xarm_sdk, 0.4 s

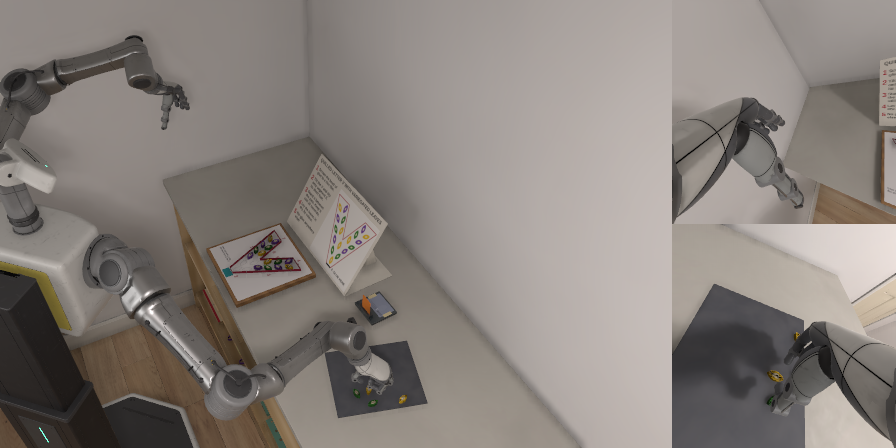R 203 -827 39, -2 21 -98, 11 -97 -21, 19, tips 16 26 122, 17 76 123, 7 47 80, -10 43 71. L 671 -53 493, 0 0 -100, -100 0 0, 104, tips 9 10 133, 25 -112 135, 6 -113 135, -11 -113 131. Base. Camera -747 -995 1547, 70 20 -68, 29 -96 1
right.set_servo_cartesian([202.7, -826.6, 38.5, -167.8, 0.0, 6.5])
right.set_gripper_position(153)
right.move_thumb(15.6, 26.2, 122.4)
right.move_index(17.2, 75.5, 123.3)
right.move_middle(6.8, 46.7, 80.0)
right.move_ring(-10.4, 43.4, 70.8)
left.set_servo_cartesian([671.4, -53.2, 492.6, 179.9, 0.1, -90.0])
left.set_gripper_position(850)
left.move_thumb(8.8, 9.9, 133.1)
left.move_index(24.9, -112.5, 134.8)
left.move_middle(6.5, -112.6, 135.3)
left.move_ring(-11.4, -113.2, 131.3)
base.move(0.0, 0.0, 0.0)

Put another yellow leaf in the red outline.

right.set_servo_cartesian([203.1, -827.8, 17.9, -168.2, 0.0, 7.7])
right.set_gripper_position(90)
right.move_thumb(16.7, 32.2, 122.4)
right.move_index(18.2, 70.5, 123.3)
right.move_middle(6.8, 46.7, 80.2)
right.move_ring(-10.4, 43.4, 70.9)
left.set_servo_cartesian([671.5, -53.5, 492.5, 179.9, 0.1, -90.0])
